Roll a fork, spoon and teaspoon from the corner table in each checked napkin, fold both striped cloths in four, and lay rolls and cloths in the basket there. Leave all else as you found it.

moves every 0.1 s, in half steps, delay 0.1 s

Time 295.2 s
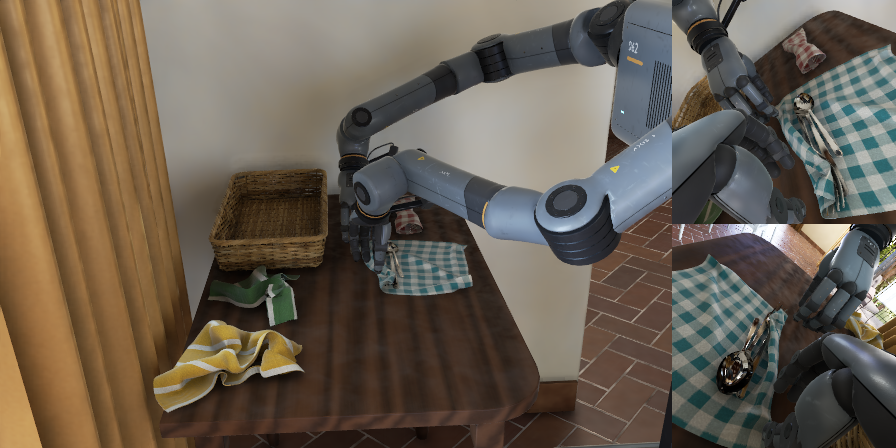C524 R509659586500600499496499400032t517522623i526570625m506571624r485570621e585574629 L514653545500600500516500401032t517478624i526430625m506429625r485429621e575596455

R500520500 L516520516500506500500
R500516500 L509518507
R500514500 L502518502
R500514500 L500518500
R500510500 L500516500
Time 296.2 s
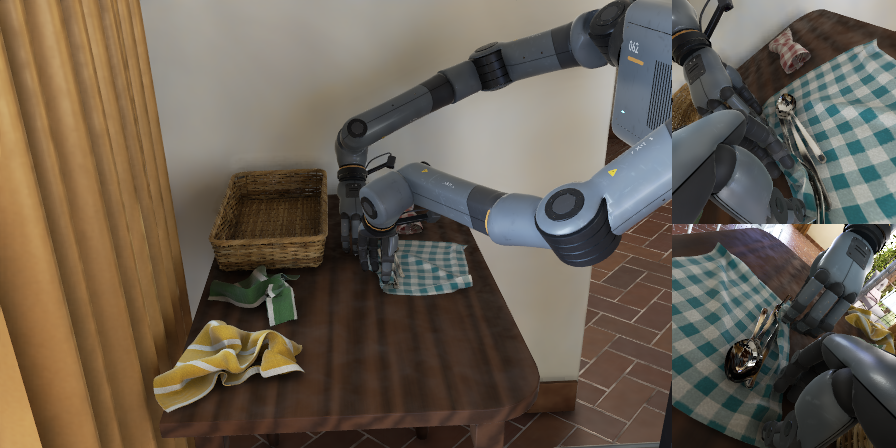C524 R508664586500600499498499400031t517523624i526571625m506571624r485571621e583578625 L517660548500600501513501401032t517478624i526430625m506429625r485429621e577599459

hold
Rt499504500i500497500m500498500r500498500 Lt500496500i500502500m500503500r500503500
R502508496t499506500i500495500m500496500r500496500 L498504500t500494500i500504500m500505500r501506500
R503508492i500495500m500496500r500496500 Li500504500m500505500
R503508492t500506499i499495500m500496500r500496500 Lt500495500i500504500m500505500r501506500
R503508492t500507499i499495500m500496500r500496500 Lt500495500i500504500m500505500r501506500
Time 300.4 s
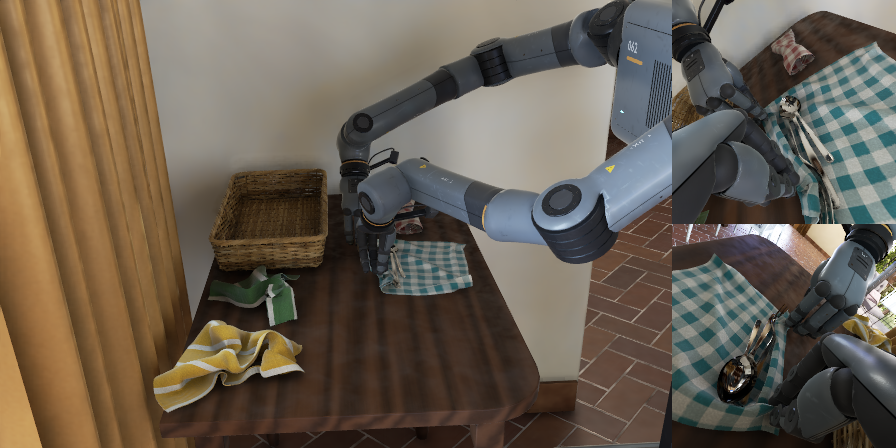C524 R510660583500600499498499400000t516538624i524550625m506550625r487548621e585575628 L516658548500600500513500401000t515456624i524450625m506450626r487452621e576597459

R508486501e507482511 L496488496t502502500
R510486501 L495488495r500497500
L498492496
R502498502 Lt502499499
hold
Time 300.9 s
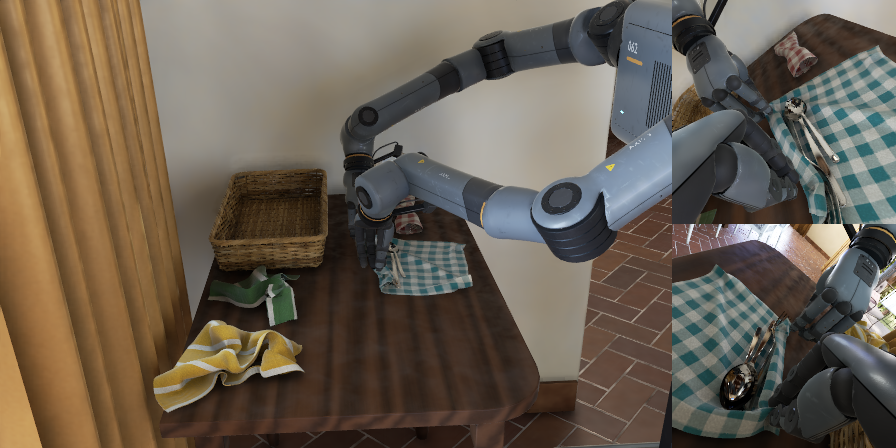C524 R512657584500600499498499400000t516538624i524550625m506550625r487548621e586573630 L516655548500600500513500401000t515458624i524448625m506449625r487448621e575597458

Lt501498499i500501499m500501499
Lt501496499i500502499
hold
Lt501496499
hold
Lt501497499
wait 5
Li500501500
hold
hold
Lt501498499
hold
hold
Lt501497499
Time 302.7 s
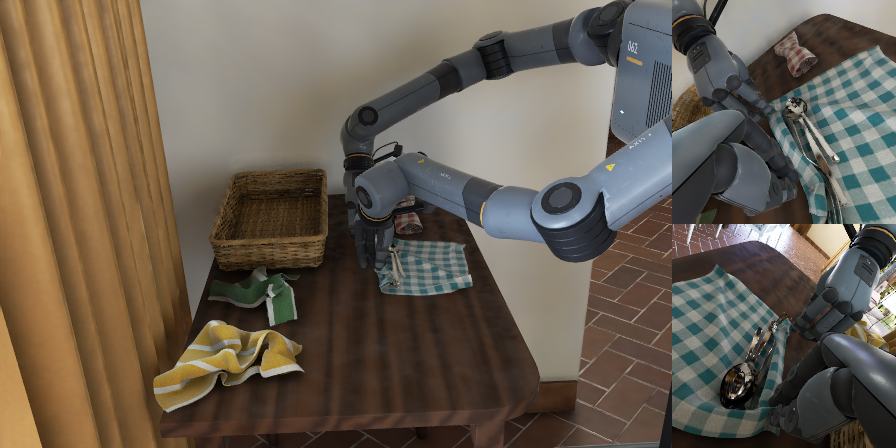C524 R512657584500600499498499400000t516538624i524550625m506550625r487548621e586573630 L515655548500600500513500401000t516458623i524448625m506449624r487448621e575597458

hold
L500502500t501504500i500495500m500495500r499494501
L500504500t500514500i501486500m500490500r499490500
L500504500t500519500i502483500m500486500r499487500
L500504500500498500500i501486500m500488500r499492499
L500504502t500507500i501493500m500491500r499491500
L500504502t501502500i500498500
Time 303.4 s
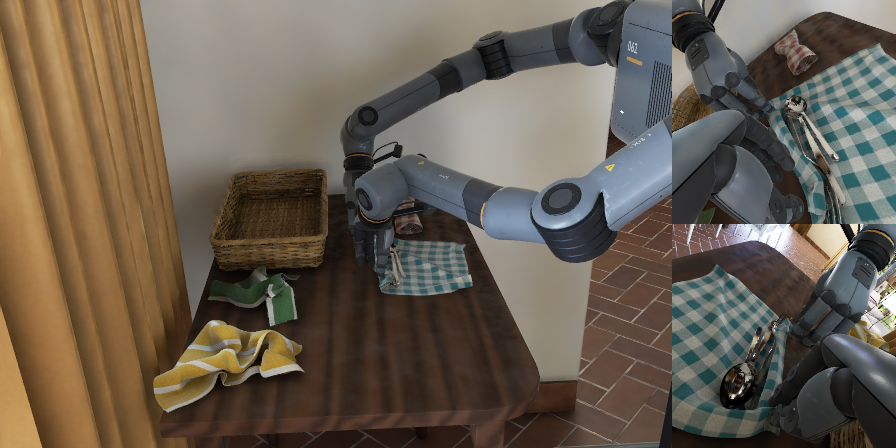C524 R512657584500600499498499400000t516538624i524550625m506550625r487548621e586573630 L515656548500600500513500401027t516476623i526431625m506434624r486435621e575597458

L500504500500498500500
L500504500t501499500
L500504500502498500500
L500504502
L500506502500498500500
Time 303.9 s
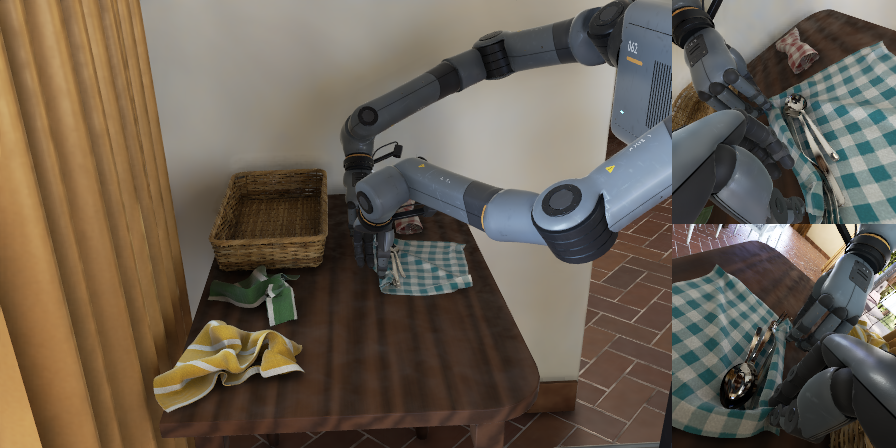C524 R512657584500600499498499400000t516538624i524550625m506550625r487548621e586573630 L515657548500600501515501401029t517476623i526430625m506430624r485430621e576598459

hold
hold
hold
L502506498
L502510498
L500512500
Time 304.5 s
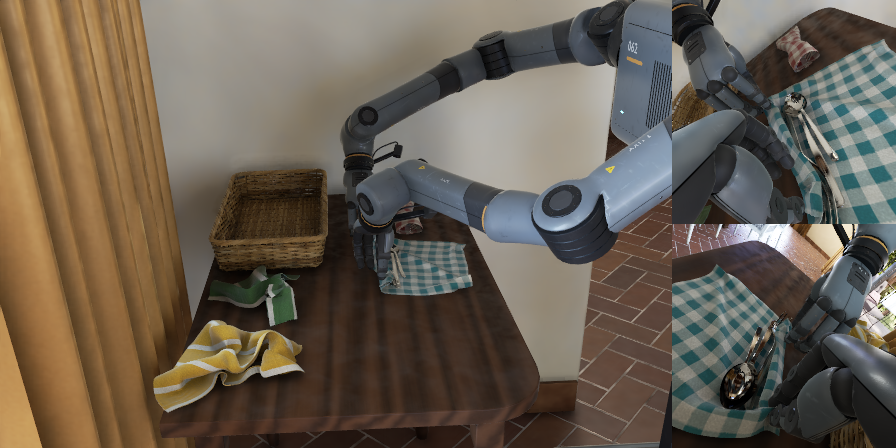C524 R512657584500600499498499400000t516538624i524550625m506550625r487548621e586573630 L515659548500600501516501401029t517476623i526430625m506430624r485430621e576598459

L500512500
L500512500
L500510500
L502510500
L502512500
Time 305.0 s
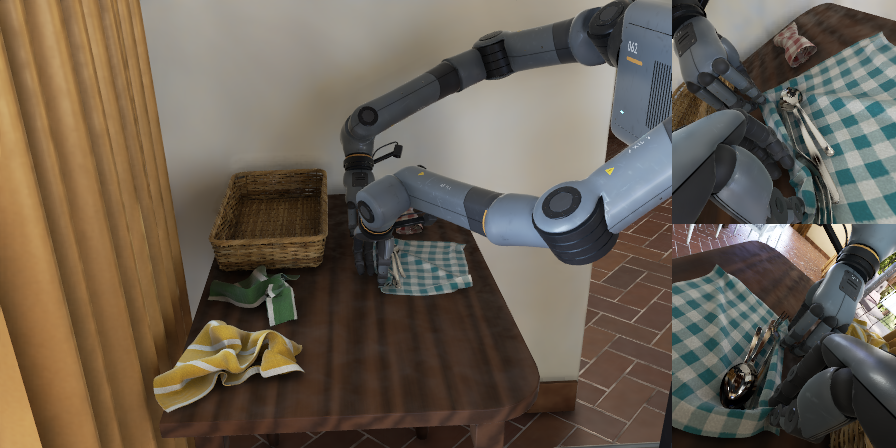C524 R512657584500600499498499400000t516538624i524550625m506550625r487548621e586573630 L515662548500600501516501401029t517476623i526430625m506430624r485430621e577599460

hold
Li500501500
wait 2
Lt500496500i499505500m500504500r500505500
hold
Li499506499m500504500r500505500
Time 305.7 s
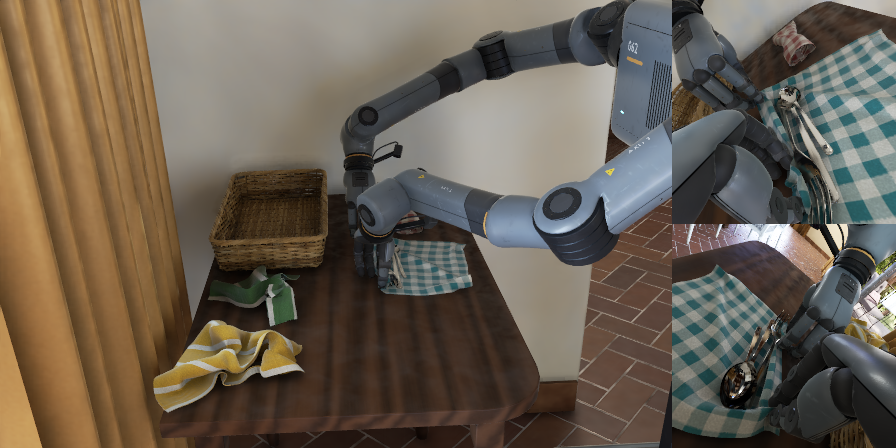C524 R512657584500600499498499400000t516538624i524550625m506550625r487548621e586573630 L515663548500600501516501401025t517474623i525432625m506432624r486433621e577599460

Lt500497500i499506499m500505500r500505500
Lr500505500
Lt500497500i500505500m500505500r500505500
Lt500497500i500505500m500505500r500505500
Lt500497500i499506499m500505500r500505500
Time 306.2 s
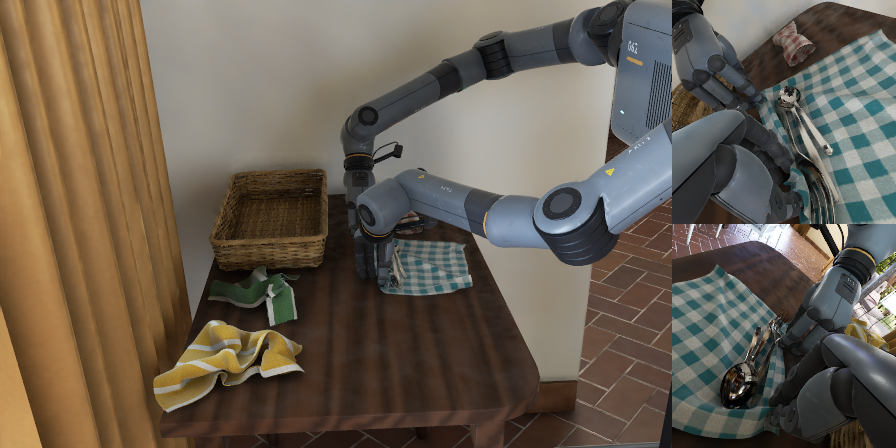C524 R512657584500600499498499400000t516538624i524550625m506550625r487548621e586573630 L516663548500600501516501401016t517470623i525436625m506439624r486440621e577599460

L500504498t500497500i500503499m500505500r500506500
Lt500496500m500505500r500506500
Lm500505500r501506500
Lt500496500i500501500m500505500r501506500
Lt500496500m500505500
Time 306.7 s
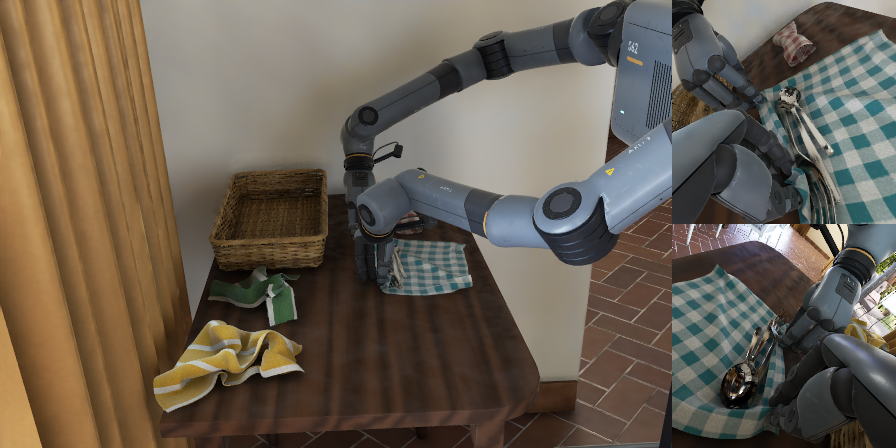C524 R512657584500600499498499400000t516538624i524550625m506550625r487548621e586573630 L516663548500600501516501401006t517465623i525438625m506447625r487449621e577599460

Lt500496500m500505500
Lt500496500
Lt500496501
Lt500495500
Lt500494500
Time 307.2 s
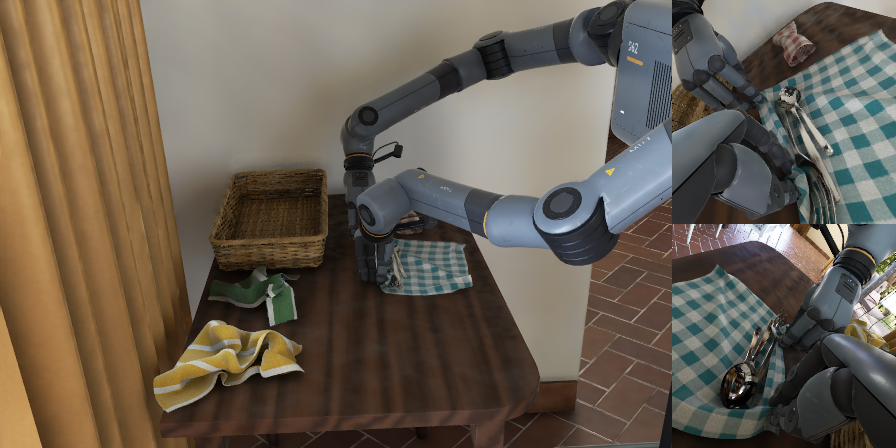C524 R512657584500600499498499400000t516538624i524550625m506550625r487548621e586573630 L516663548500600501516501401000t517461624i525437625m506452625r487452621e577599460

Lt500494498i500504499m500502499
Lt501487495i499509497m500505497
Lt502480492i499513496m500507496
Lt502480492i499512496
Lm500507496
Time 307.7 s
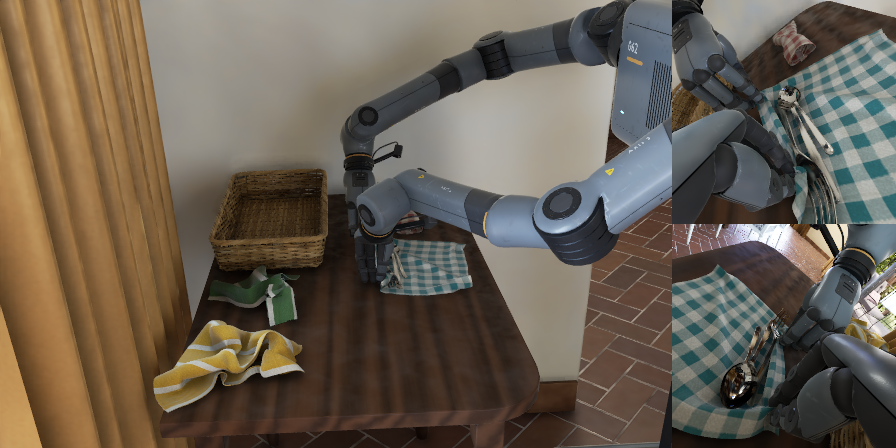C524 R512657584500600499498499400000t516538624i524550625m506550625r487548621e586573630 L515663548500600501516501401000t518455623i525440624m506452625r487452621e577599460

hold
L500502500
R500500500
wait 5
L500500502
hold
L500500500
hold
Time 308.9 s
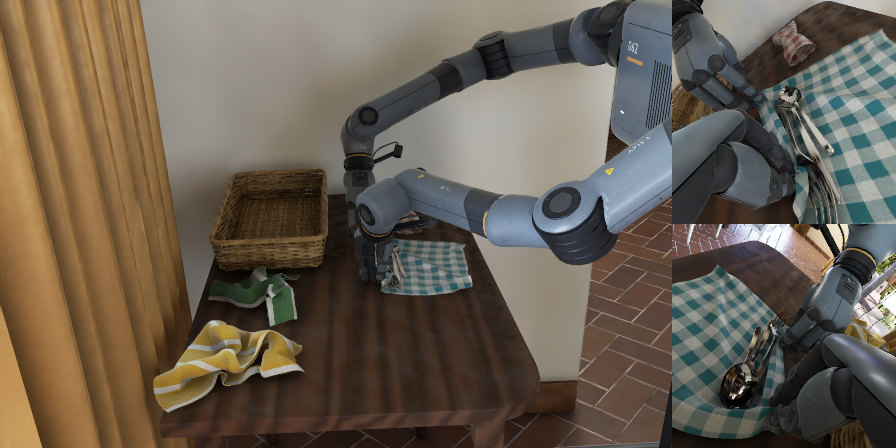C524 R512657584500600499498499400000t516538624i524550625m506550625r487548621e586573630 L515663549500600501516501401000t518454623i525440624m506452625r487452621e577599461

L500498500
hold
L500498500
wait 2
L500494500
L500490500
L498488500
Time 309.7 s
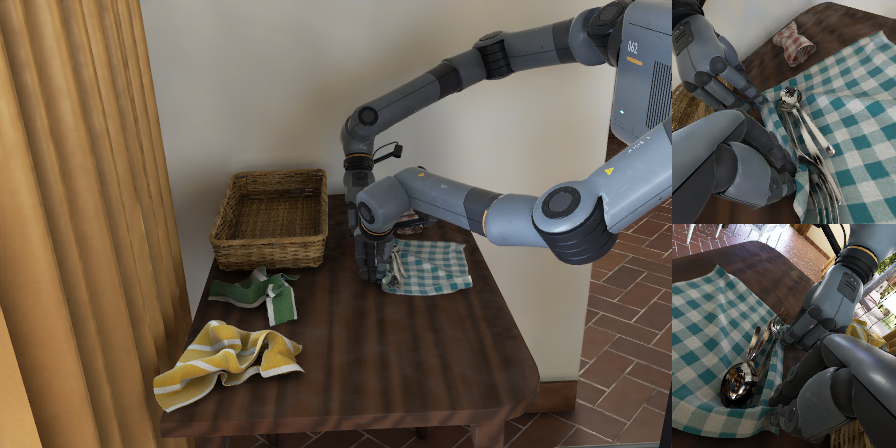C524 R512657584500600499498499400000t516538624i524550625m506550625r487548621e586573630 L515662549500600501516501401000t518454623i525440624m506452625r487452621e576599460

L498488500
L498488498
L498486498
L500486498
L500484498
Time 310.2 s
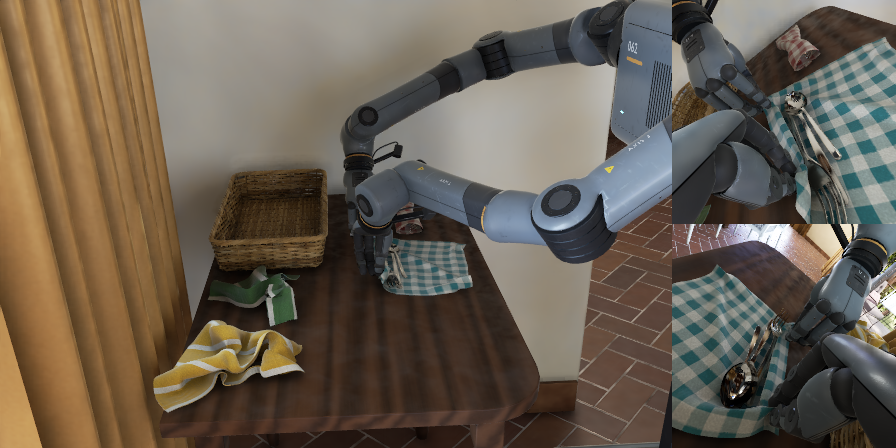C524 R512657584500600499498499400000t516538624i524550625m506550625r487548621e586573630 L515658548500600501516501401000t518454623i525440624m506452625r487452621e576598459

L498484496
L498484498
L500490498
hold
hold
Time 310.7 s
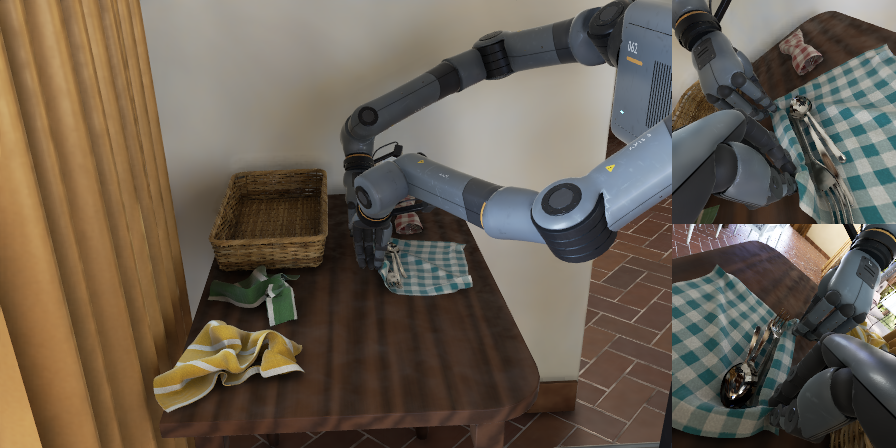C524 R512657584500600499498499400000t516538624i524550625m506550625r487548621e586573630 L514655548500600501516501401000t518454623i525440624m506452625r487452621e575597458

hold
R504494502500502500500 L504496498
R508488501 L505490495
R508486503502504500500 L507490493498500500500
R510486501 L507490495
R510488503500502500500 L507492495
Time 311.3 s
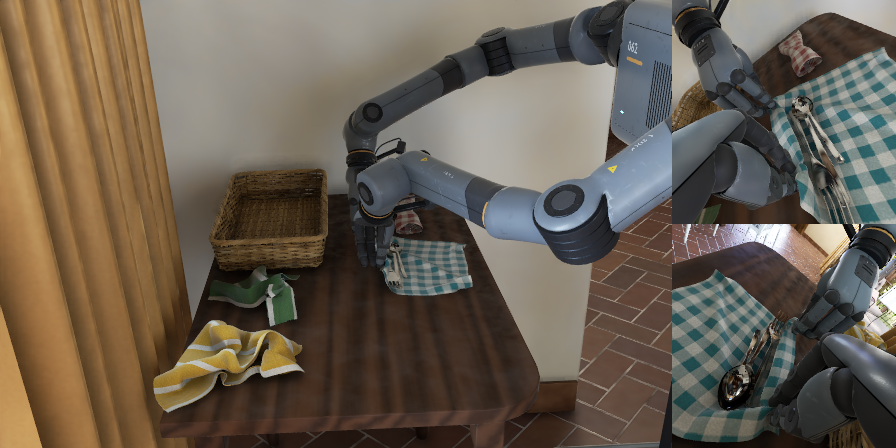C524 R514654584500600500496500400000t516538624i524550625m506550625r487548621e588571632 L516653547500600500516500401000t518454623i525440624m506452625r487452621e575597457

R510490503500502500500 L510494497
R512492503500504500500 L510494497
R512492501500504500500 L509494495
R512492501500504500500 L511496495
R512492503 L512496497
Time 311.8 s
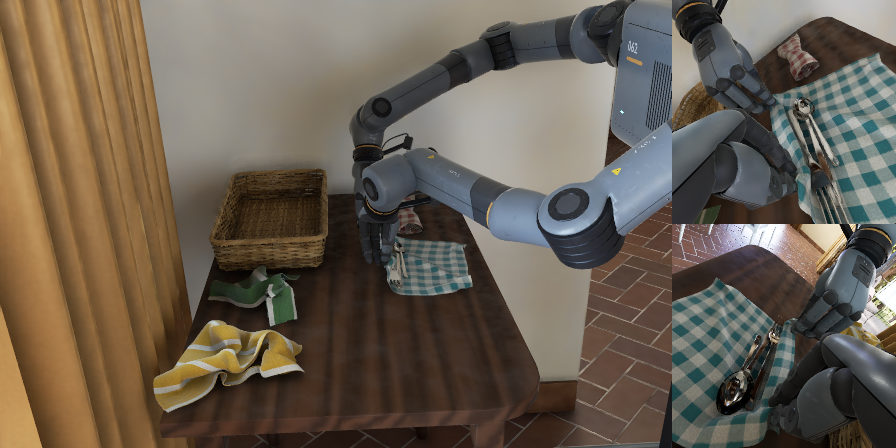C524 R517652584500600500493500400000t516538624i524550625m506550625r487548621e591568635 L518651546500600500516500401000t518454623i525440625m506452625r487452621e576597454

R514494502500502500500 L512496497
R514496500500504500500 L511498495
R510498501 L507500495
hold
hold
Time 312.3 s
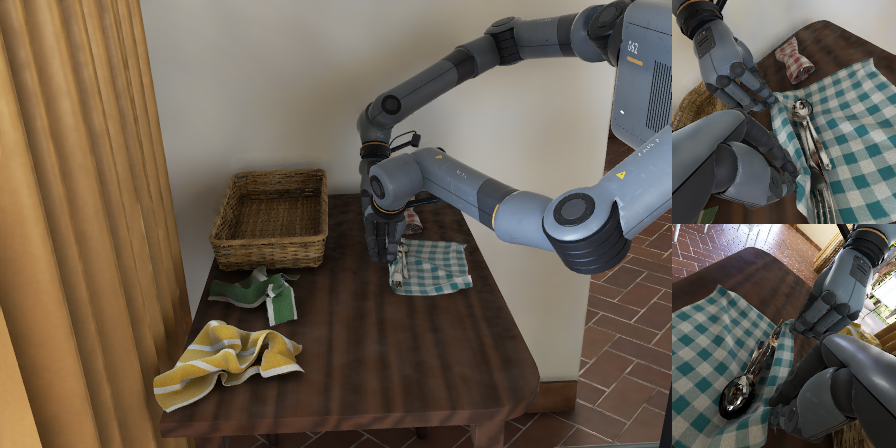C524 R520651584500600500491500400000t516538624i524550625m506550625r487548621e594566637 L521651545500600500516500401000t518454623i525440625m506452625r487452621e577598452

hold
R510500503501500508500 L512502499499502508500
R523500503502502514500 L522502497498502516500
R529502503500502518500 L526504495498502518500
R527502503500502518500 L526506495500502518500
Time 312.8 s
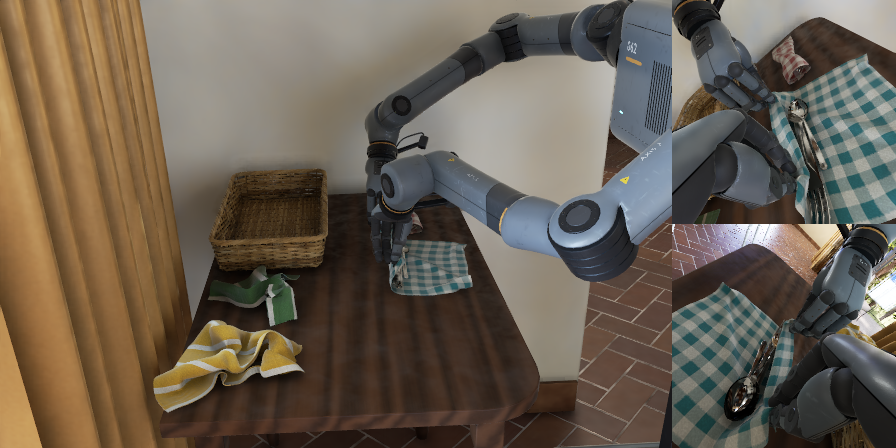C524 R523651584493600500490499400000t516538624i524550625m506550625r487548621e597565640 L523651545492600499515501401000t518454623i525439625m506452625r487452621e579599450

R525504503500502518500 L524510497500502518500
R525508503500502518500 L520512498498502520500
R525510503500502520500 L520514498498504520500
R525512503498502520500 L520516496498504518500
R521514504500502518500 L516516496500502516500
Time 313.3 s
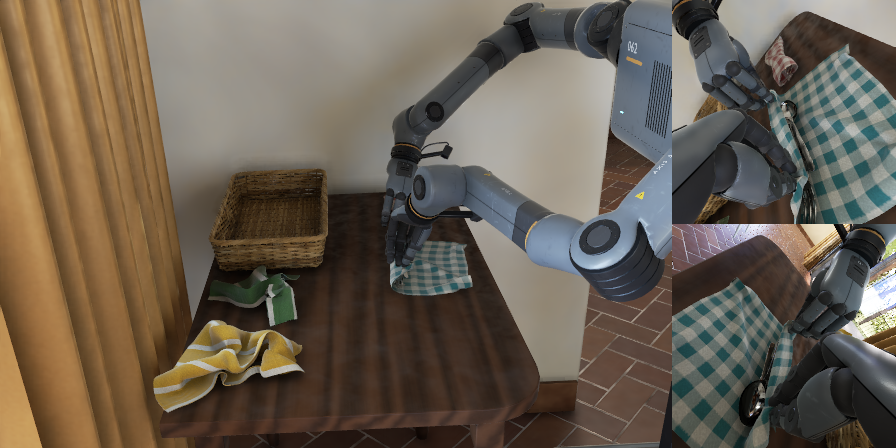C524 R529653584475597500489497401000t516539624i524550625m506550625r487548621e607560644 L528654545474597499512503401000t518453623i525439625m506452625r487452621e585604444

R517516504500502516500 L512516499500500514500
R514516502500500514500 L510518497499500512500
R512516503501500512500 L510518497499500510500
R508510503501500508500 L506510497499500508500
hold
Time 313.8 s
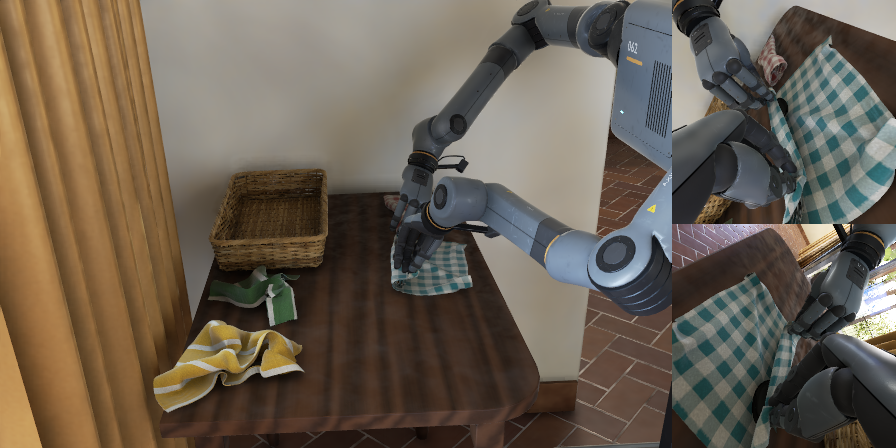C524 R533656584463593500488495401000t516539624i524551625m506550625r487548621e612559646 L531658545463593499512504401000t518453623i525439625m506452625r487452621e591609443

L498502498
hold
hold
Lt502484493
Rt502513495i500494498m500500498r500505501 Lt501493496i499507497m500500498r500495500
Rt501497499i501508500m500511500r499514501 L500500498t499510500i500498499m500488500r499488500
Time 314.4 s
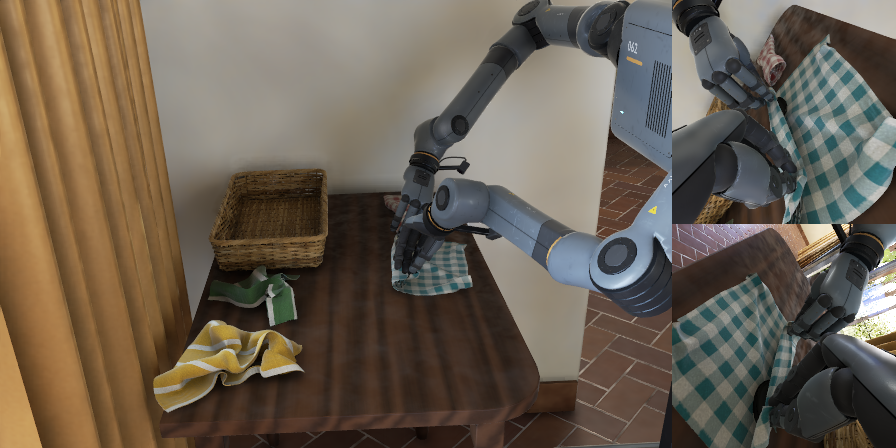C524 R533656584463593499489495401000t516539624i524551625m506550625r487548621e612559646 L531658545462593499511504401000t518453623i525439625m506452625r487452621e591609443

Rt501486500i502516501m500520501r499516500 Lt500517501i501492500m500479502r498481500
Rt501483501i502517500m500515500r498518500 Lt499524502i501491501m500486501r499486500
Ri501513499m500509499r499510499 Lt499516501i501494501m500490499r499492500
Rt500495500i501505499 Li500498500r500495500
Rm500501500
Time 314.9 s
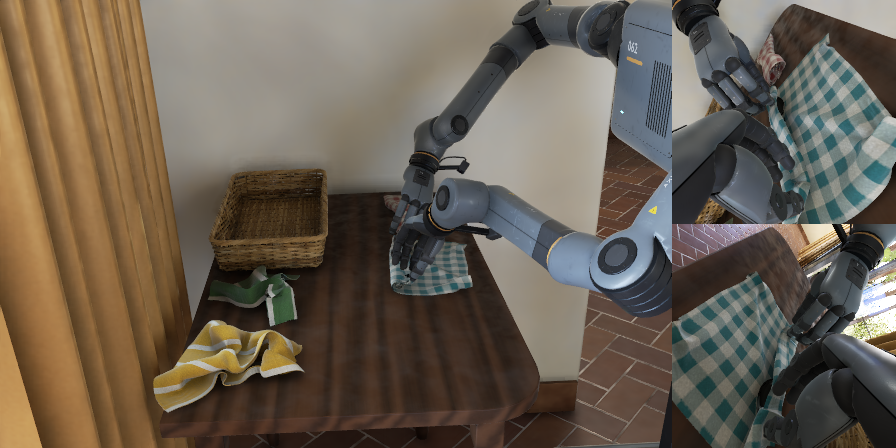C524 R533657585462593500489495401027t517525624i525568625m506569625r485569621e612559646 L531658544462593499511504401026t517474624i526431625m506433625r486434621e591609443

hold
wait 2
R502500500 L502500500
hold
hold
R502500500 L502500500
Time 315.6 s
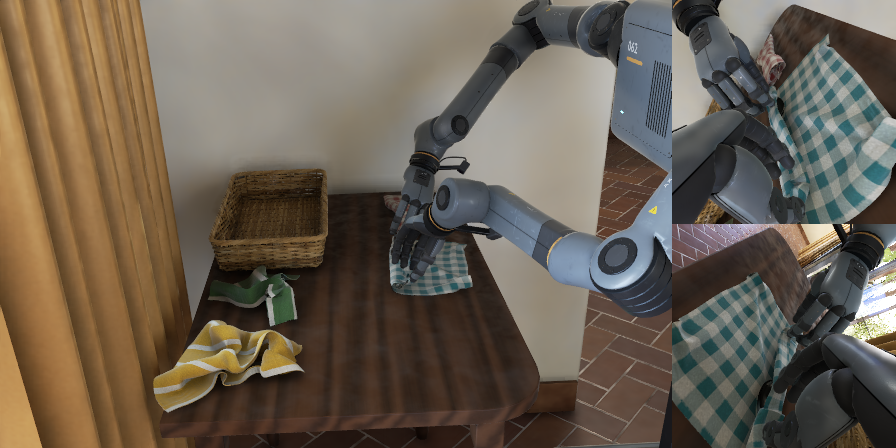C524 R533657585462593500489495401030t517524624i526570625m506570625r485569621e612559646 L531658545462593499511504401029t517476624i526430625m506430624r485430621e592609443

hold
R502500500 L502500500
L502500500
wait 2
R530490499501498490500 L530490499499506488500
R558482495502498480500 L556480495495512476500
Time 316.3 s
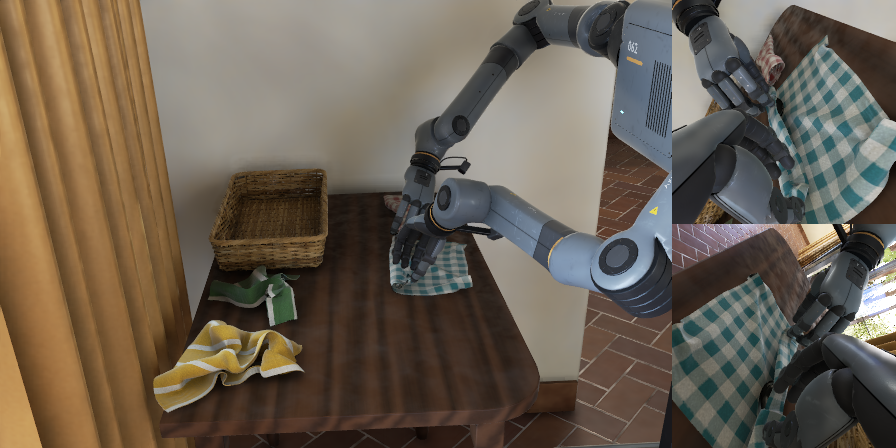C524 R534657585463593500489495401030t517524624i526570625m506570625r485569621e612559646 L532658544463593499511503401029t517476624i526430625m506430624r485430621e592610443

R568486492501498476500e512466503 L564482495495516474500e489484489
R565496490499498474500 L562494493497518474500e484474482
R563504489499498474500 L558502493499518474500
R561512487499498474500 L551508492499518474500
R561520487501498474500 L549512492499520474500
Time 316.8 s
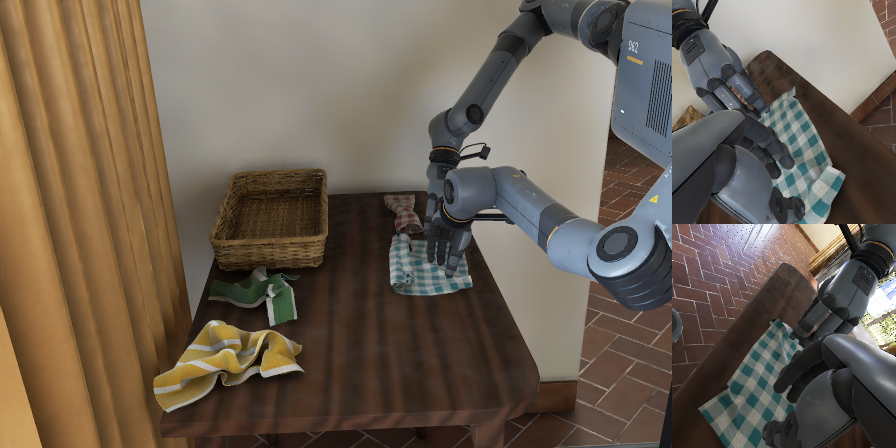C524 R553655582486599499490498401030t517524624i526570625m506570625r485569621e616552647 L550656543486599501495500400029t517476624i526430625m506430624r485430621e588604438

R559522487499498476500 L543514491497518476500
R535516492500498486500 L528510495498510484500
L508504499499504494500
R500500500500500498500
L500500500
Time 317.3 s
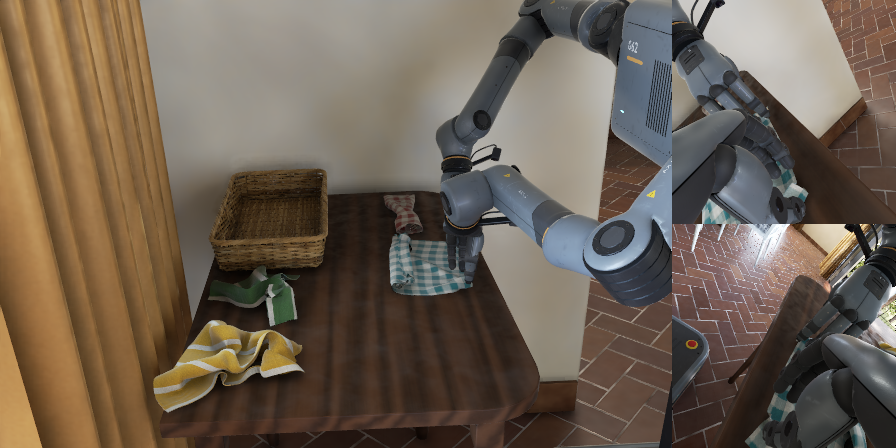C524 R563659580500600499491499400030t517524624i526570625m506570625r485569621e616554647 L558658542500600500484500401029t517476624i526430625m506430624r485430621e587602437

hold
R500502498 L500500502
R500508498 L499506508
R500516498 L498512516
R500518500 L498516514
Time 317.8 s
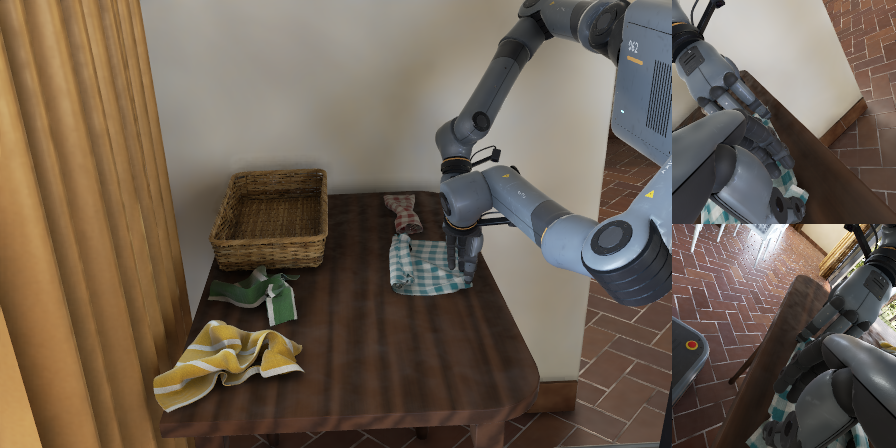C524 R563661580500600499491499400030t517524624i526570625m506570625r485569621e615555647 L558660544500600501484501401029t517476624i526430625m506430624r485430621e586603439

R500518500 L499518506
R500516500 L500520500
R502514500 L500520498
R502510500 L500512500
Rt500501500
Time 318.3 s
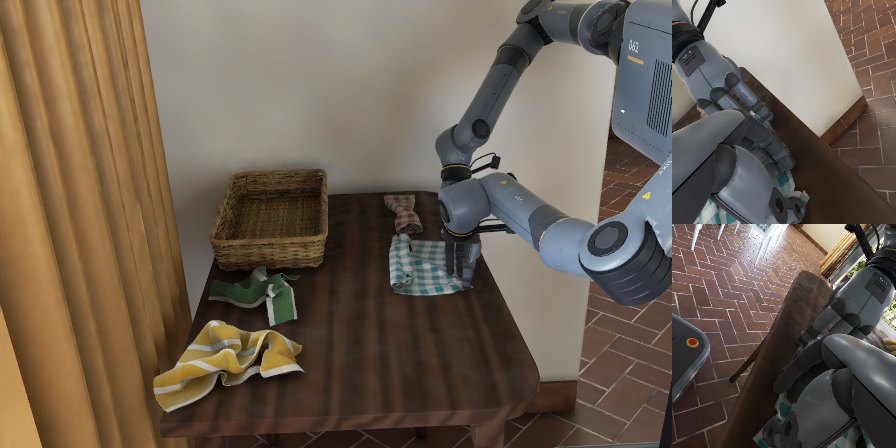C524 R563663580500600500491500400030t516523624i526570625m506570625r485569621e614557647 L558663545500600501484501401030t516476623i526430625m506430624r485430621e586604441

L500512500t501500500
Lt501499500
Rt501503500i500497500m500497500r500498500 Lt501496500i500503500m500502500r500503500
R500508498t501505500i500495500m500495500r500496500 Lt501495500i500505500m500504500r501506500
Rm500495500 L498512500m500505500
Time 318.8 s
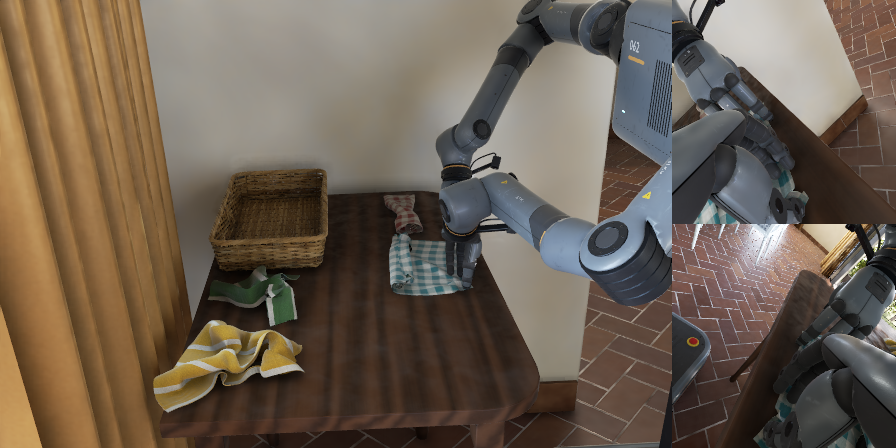C524 R563663580500600500491500400029t516523624i526569625m506568625r486568621e614557647 L558663545500600500484500401029t516477623i525431625m506431624r486432621e586604441

R500508498t500506500i499494500m500495500r500496500 Lt501495500i500505500m500505500r501506500
R500510496i500495500m500495500r500496500 Lt501494500i500505500m500505500r501506500
Rt500507500i499495500m500495500r500496500 L498512502i500505500m500505500r501506500
R498510496t501508500i499494500m500495500r500496500 Lt500493500i499505500m500505500r501506500
R498510496t501509499i499494500m500495500r500496500 Lt500492499i499505500m500505500r501506500
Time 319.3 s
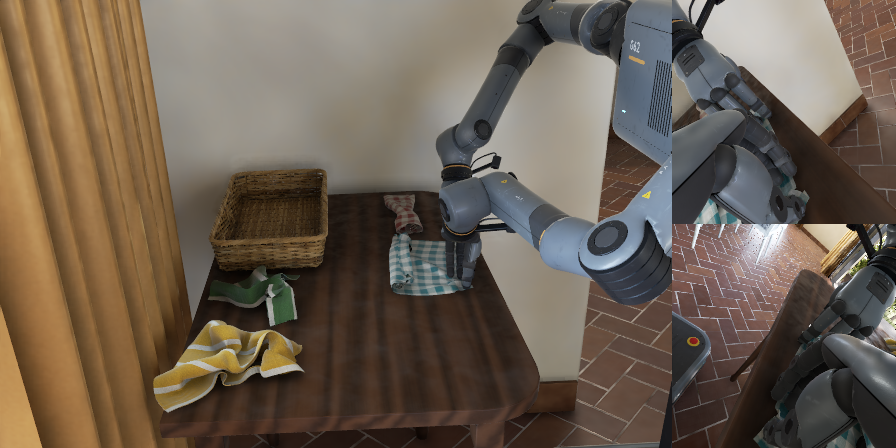C524 R563663580500600501491501400019t516524625i525560625m506560625r486562621e614558647 L558663545500600500484500401020t517476624i525439625m506439624r486442621e586604441

Rt501511499i499494500m500495500r500496500 Lt500491499i499506500m500505500r501506499
R500510496i499494500m500495500r500496500 Lt500491499i499506500m500505500r501506499
Rt500510499i499494500m500494500r500496500 Li499506500m500505500r501506500
R500508496t500509499i499493499m500494500r500496500 Lt501492499i499506499m500505500
R500506496t501509499m500494499r500496500 L498510500t501492500i499506499m500505500
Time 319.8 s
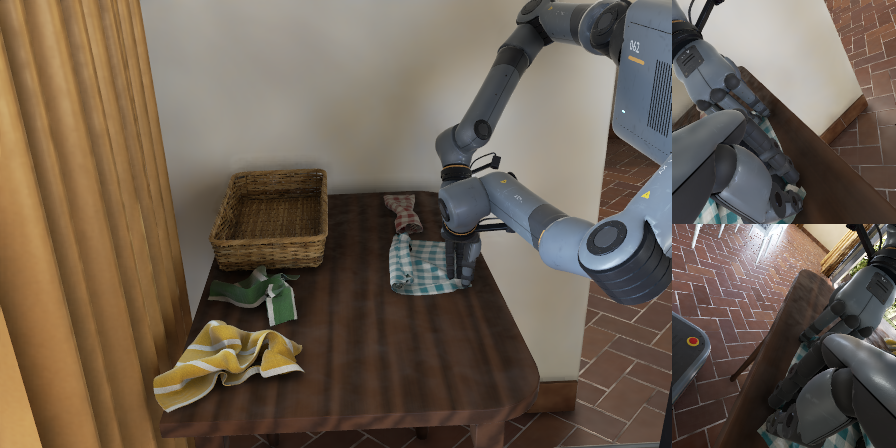C524 R563663579500600500491500400003t516532624i524552625m506552625r487556621e614558647 L557663545500600500484500401007t516471624i524447625m506447625r487451621e586604441

R500504498t501508499r500496500 L500508500t501491500m500505500
R500502498t501508500m500498500r500495500 L500506502t501491499
R500500500t501508499r500495500 L500504502t501489499
R500500500t501510499 Lt502487497i500504499m500502499
R500500500t501512496i500496499m500495498 L500504500t502480493i499509496m500505497
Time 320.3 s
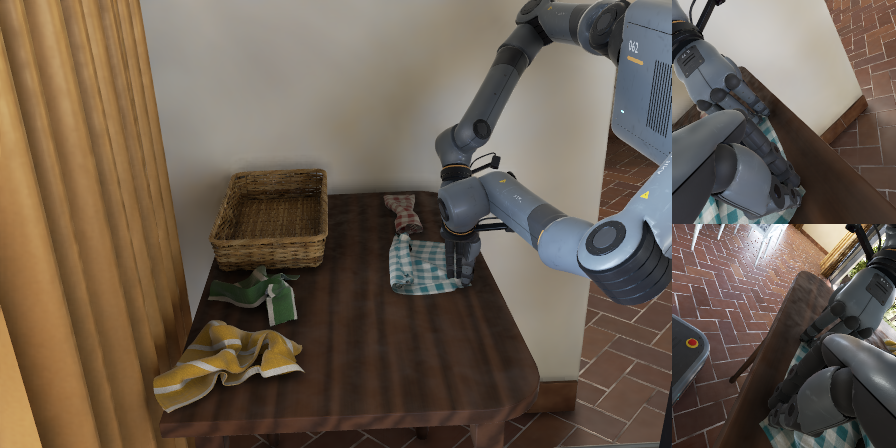C524 R563663579500600500491500400000t516538625i524549624m506550626r487549621e614558647 L557662545500600500484500401000t516466625i524451624m506452625r487453621e586604441

Rt502519493i499492497m500493496 Lt503474490i499513494m500507496
Rt503525490i499487495m500491495
hold
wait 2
R500494498 L500498500
R498488498 L498492500
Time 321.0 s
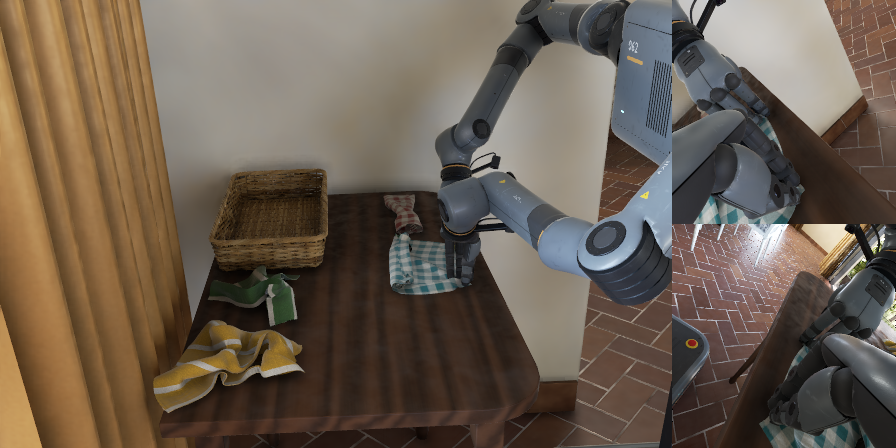C524 R563663579500600499491499400000t516540625i524549624m506550626r487548621e614557647 L557663545500600500484500401000t516464625i524451624m506452625r487453621e586604441

R496484500 L496484500
R496482500 L496478498
R492476503 L494474497
R490472503 L492474497
R494482501 L494484499
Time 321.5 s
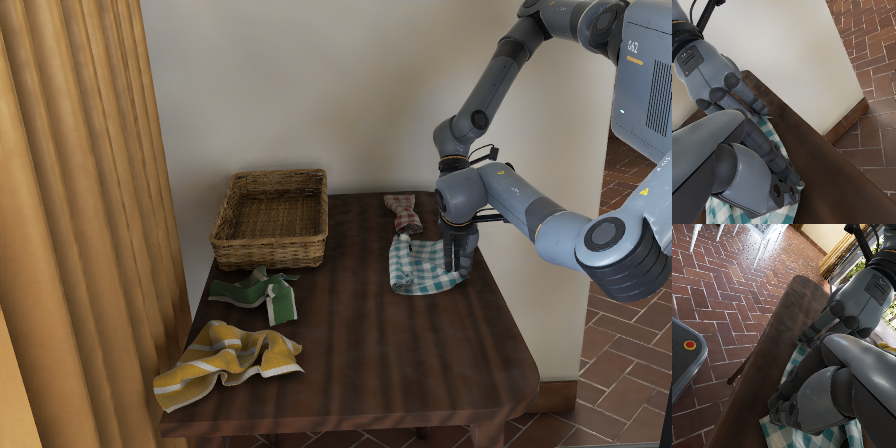C524 R561657579500600499491499400000t516540625i524549624m506550626r487548621e615555647 L556657545500600500484501401000t516463625i524451624m506453625r487453621e585602440

hold
hold
hold
R492484503 L492484499500498500500
R482466504 L484468498500496500500
R478460503 L479464496498494500500
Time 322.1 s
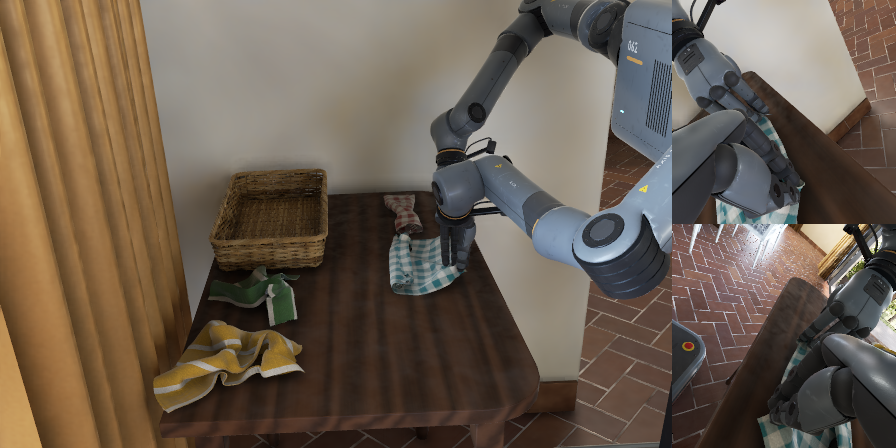C524 R560653580500600499491499400000t516540625i524549624m506550626r487548621e615553647 L554653545500600501485501401000t516463625i524451624m506453625r487453621e584601440

R476462503502500500500 L477466497498494500500
R472466503 L474468499500494500500
R470468503 L472472499500494500500
R468470502 L468474500
R464472502 L466476500500496500500
